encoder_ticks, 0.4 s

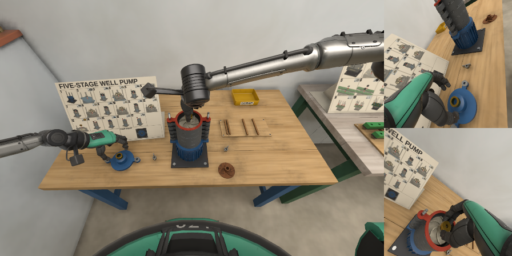R joints 106 24 -110 114 57 -73 98, 447 12 255, 0 1 -100, 100 1 0, 18, tips 16 30 124, 24 63 125, 6 64 125, -10 43 56, -22 41 51. L joints 70 83 -103 107 101 -24 -36, 396 318 83, -1 0 -100, -71 70 0, 61, tips 15 -9 124, 24 -85 125, 6 -85 125, -10 -40 66, -21 -39 60. Torso joints 330. Base. Head 0 49. Camera 98 0 621, 62 0 -78, 0 -100 0
3257,2326,796,3350,2692,1216,3168,18,16,30,124,24,63,125,6,64,125,-10,43,56,-22,41,51,2843,2991,881,3262,3195,1775,1637,61,15,-9,124,24,-85,125,6,-85,125,-10,-40,66,-21,-39,60,330,0,0,2048,2049,2602

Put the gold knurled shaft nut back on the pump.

3190,2123,857,3104,2888,857,3637,3,17,50,118,22,52,121,6,53,121,-11,43,56,-21,41,51,2844,2990,881,3262,3194,1773,1639,61,15,-9,125,24,-85,125,6,-85,126,-10,-40,66,-21,-39,60,330,0,0,2048,2048,2602
